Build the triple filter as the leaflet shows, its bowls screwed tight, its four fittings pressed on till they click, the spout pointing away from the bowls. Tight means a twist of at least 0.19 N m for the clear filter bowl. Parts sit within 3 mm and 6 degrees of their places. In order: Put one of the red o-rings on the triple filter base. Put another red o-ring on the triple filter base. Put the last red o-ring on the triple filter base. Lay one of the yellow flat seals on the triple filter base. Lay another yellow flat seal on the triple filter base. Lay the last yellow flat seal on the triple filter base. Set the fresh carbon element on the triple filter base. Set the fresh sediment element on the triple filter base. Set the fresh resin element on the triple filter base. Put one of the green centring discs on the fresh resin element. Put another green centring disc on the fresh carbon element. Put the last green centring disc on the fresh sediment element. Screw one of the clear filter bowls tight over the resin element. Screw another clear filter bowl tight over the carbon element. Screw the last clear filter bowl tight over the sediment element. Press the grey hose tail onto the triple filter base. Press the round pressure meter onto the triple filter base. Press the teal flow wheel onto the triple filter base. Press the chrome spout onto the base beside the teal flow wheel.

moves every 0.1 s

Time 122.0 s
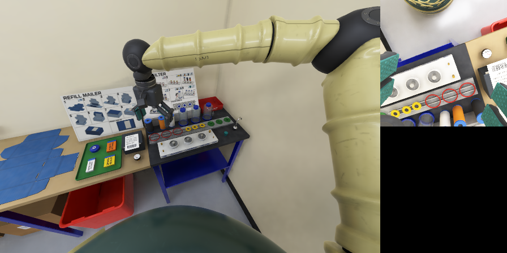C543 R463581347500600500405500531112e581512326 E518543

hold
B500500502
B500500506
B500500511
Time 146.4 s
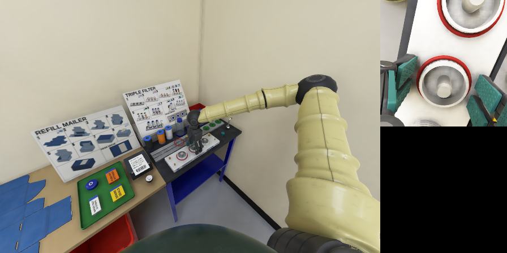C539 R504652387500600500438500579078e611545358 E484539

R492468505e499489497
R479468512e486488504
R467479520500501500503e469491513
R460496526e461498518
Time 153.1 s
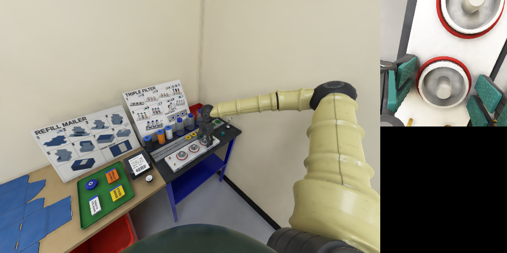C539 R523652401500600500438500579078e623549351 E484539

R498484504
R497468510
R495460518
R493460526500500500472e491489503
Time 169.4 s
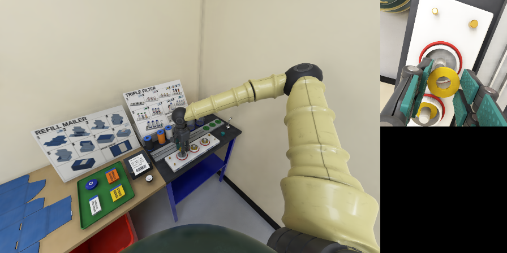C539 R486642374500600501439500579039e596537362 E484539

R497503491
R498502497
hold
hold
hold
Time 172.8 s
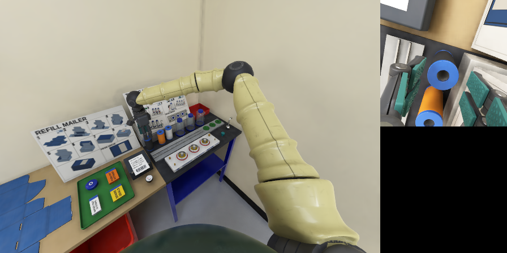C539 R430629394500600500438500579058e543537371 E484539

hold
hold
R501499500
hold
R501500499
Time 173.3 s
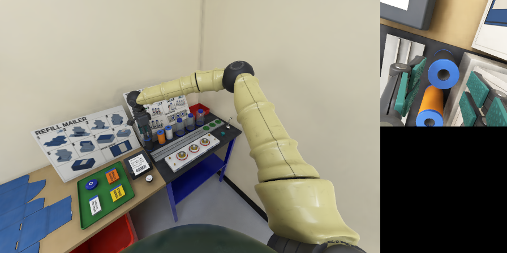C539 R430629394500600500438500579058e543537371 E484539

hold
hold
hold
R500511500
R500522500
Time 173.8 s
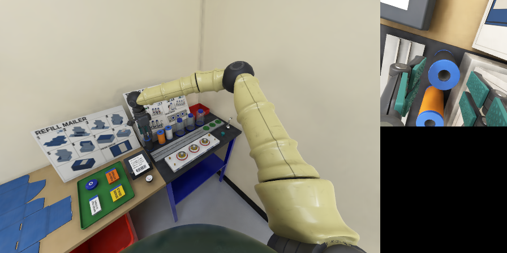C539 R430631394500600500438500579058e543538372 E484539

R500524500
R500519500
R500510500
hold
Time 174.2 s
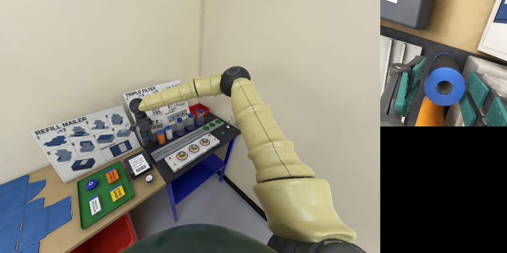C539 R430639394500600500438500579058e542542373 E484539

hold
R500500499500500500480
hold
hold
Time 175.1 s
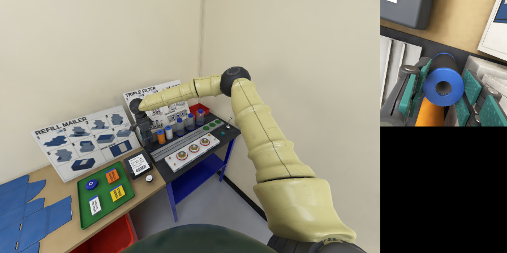C539 R430639394500600500438500579044e542542373 E484539

R506486499
R514474498
R527473497
R540479496
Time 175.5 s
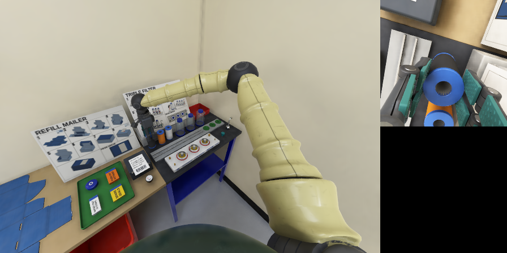C539 R437631393500600500438500579044e550537372 E484539

R546484496
R547487495
R547490495
R548491495
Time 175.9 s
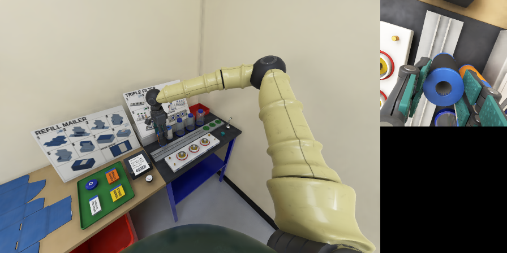C539 R457625391499600500438499579044e571532368 E484539

R549492496
R550494496
R550495495
R549496495
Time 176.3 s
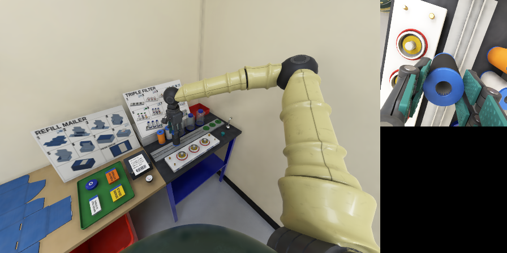C539 R479622389499600500438499579044e592531362 E484539

R549497495
R547499495
R540500496
R531502497
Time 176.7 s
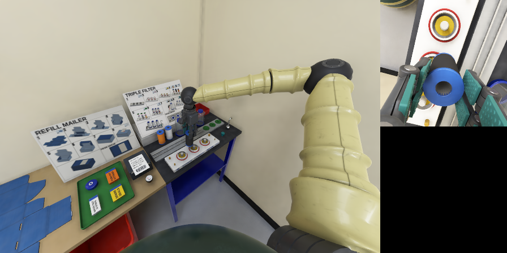C539 R499621387499600500438499579044e611533354 E484539

R519503498
R508502500
R502501500
hold
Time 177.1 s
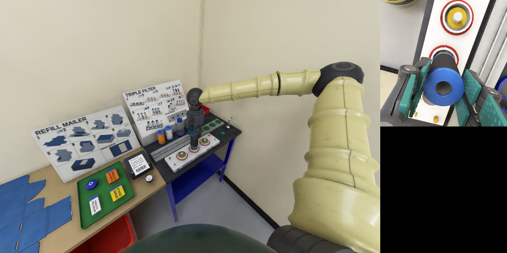C539 R504622386500600500438500579044e616534351 E484539

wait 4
R499499500
hold
hold
hold
R499510499
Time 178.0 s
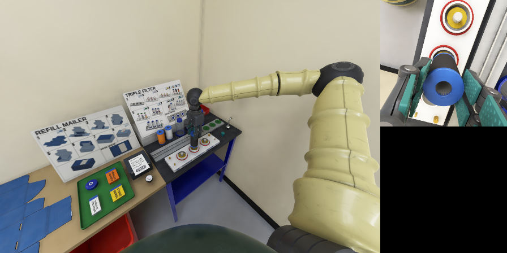C539 R504622387500600500438500579044e615534351 E484539

R499519499e499511505
R500519500
R500514500
R500506499
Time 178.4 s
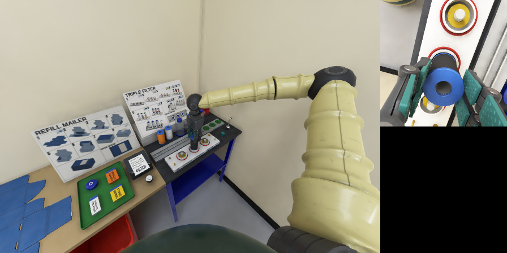C539 R504630386500600500438500579044e615538353 E484539

hold
hold
hold
R500500500500500500515
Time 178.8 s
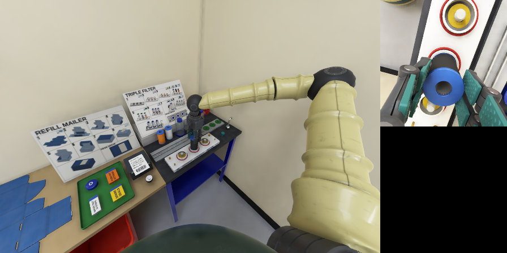C539 R504630386500600500438500579044e615538353 E484539

R500500500500500500514
hold
hold
R499497500
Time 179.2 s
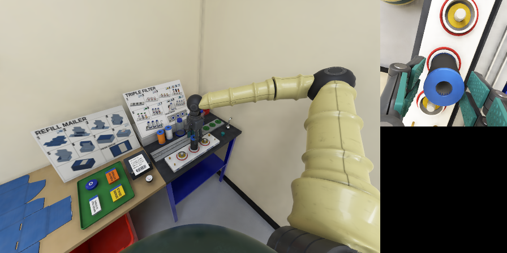C539 R504630386500600500438500579058e615538353 E484539

R499482500
R496468502
R482470512
R466482524
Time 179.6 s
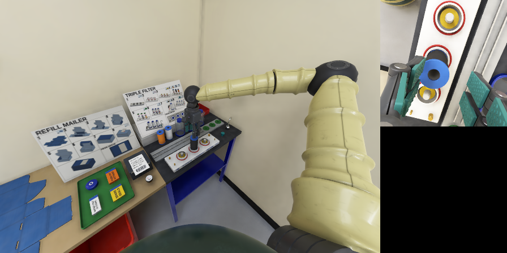C539 R499619391500600500438500579058e612533354 E484539

R457496531
R457505532
R458509531
R457512531
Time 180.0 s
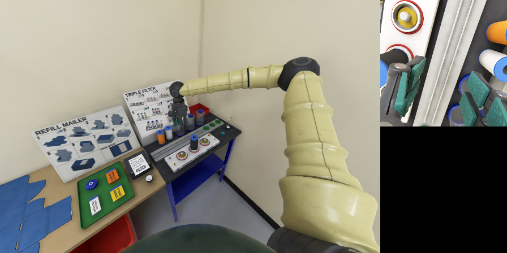C539 R480621405500600499438501579058e591533363 E484539

R457514531
R458515531
R462514527
R471511521
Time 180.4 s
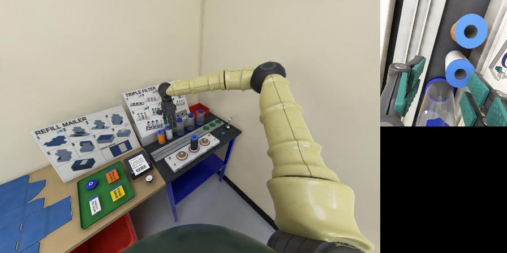C539 R463628417500600499438501579058e571538370 E484539

R482507514
R491504507
R496502502
hold
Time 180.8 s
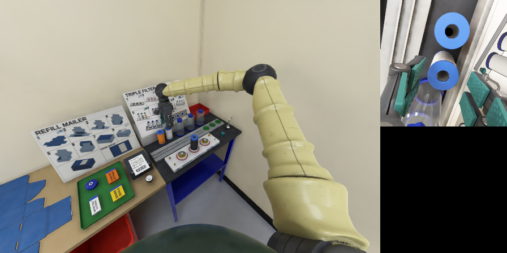C539 R459629420500600499438500579058e565540371 E484539

R501500500501500500500
hold
R501501500
R501511500
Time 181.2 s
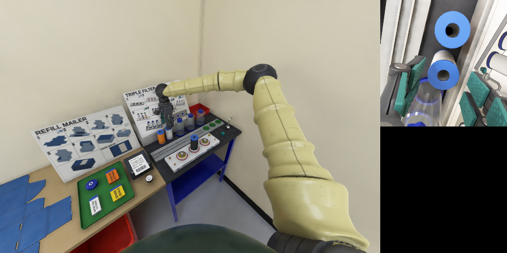C539 R459630420500600500438500579058e565540371 E484539

R501521500
R500523500
R499518500
R500510499
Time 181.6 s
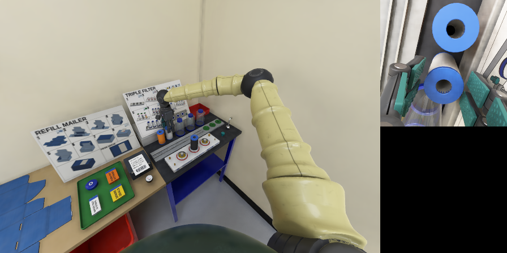C539 R460638420500600500438500579058e564544373 E484539

R500503499
hold
R499500500500500500480
hold
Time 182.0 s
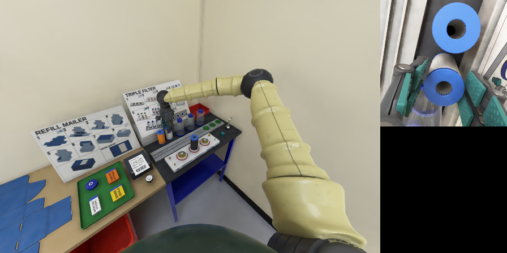C539 R459639420500600500438500579045e564544373 E484539

hold
hold
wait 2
R504487493500500500490
R508474484
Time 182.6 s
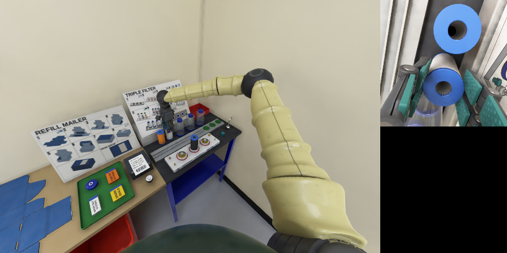C539 R460637419500600500438500579045e565543372 E484539

R514471473
R519477464
R522482460e533487489
R523485458
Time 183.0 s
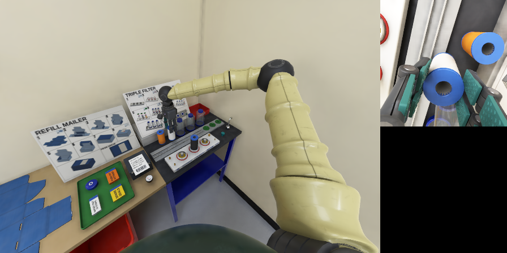C539 R468627404500600501439499579045e578535368 E484539

R523488457
R523490456
R524492456
R524494457
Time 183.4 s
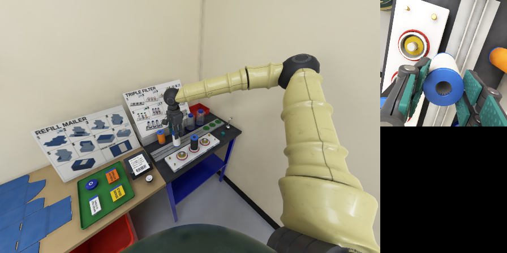C539 R478622386500600501438499579045e592530362 E484539

R520497462
R515500471
R509502482
R504503492
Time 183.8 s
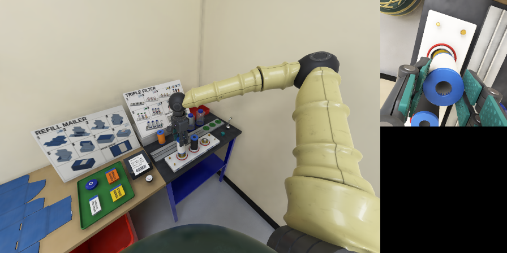C539 R485622373500600501438499579045e599528358 E484539

hold
hold
hold
hold
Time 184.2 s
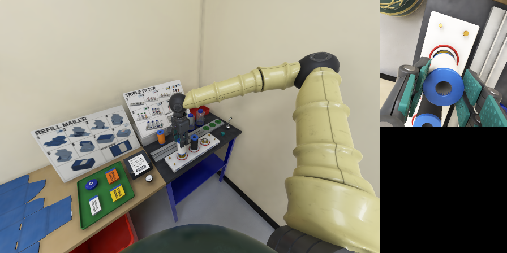C539 R486622372500600500438500579045e600528358 E484539

R500510500
R500520500
R499519500
R500513499
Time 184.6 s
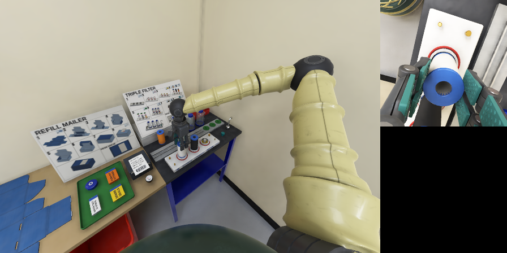C539 R486629372500600500438500579045e598531359 E484539

R500506499
hold
hold
R500500500500500500514
R500500500500500500513
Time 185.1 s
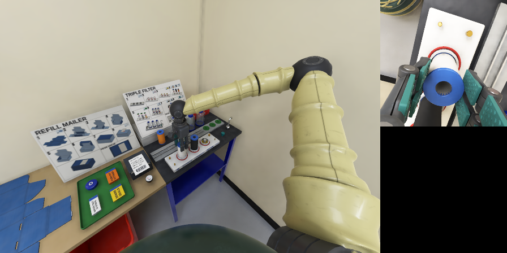C539 R486631372500600500438500579047e598532360 E484539

hold
hold
R499497499
R499483499
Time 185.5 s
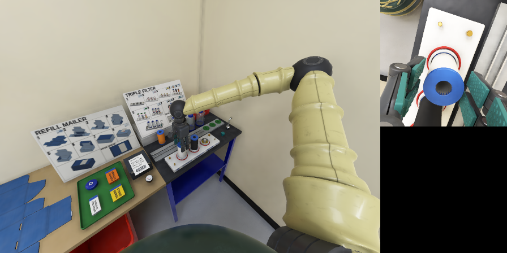C539 R486630372500600500438500579058e598531360 E484539

R497469502e505489494
R486471514e491493501
R473482526e473496509
R464496534
